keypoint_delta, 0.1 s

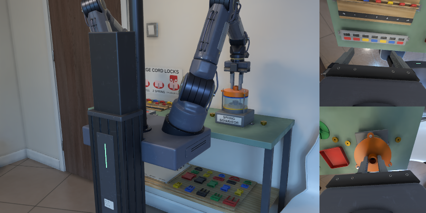R 358 268 1430, 0 100 0, 81 0 -58, 27. L -210 245 1687, 0 100 0, 81 0 -58, 110. Base. Camera 442, 0 24 97, 100 2 0

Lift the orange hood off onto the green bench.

R500467500510501494492501507 L500500500500500500500500500 B500500500
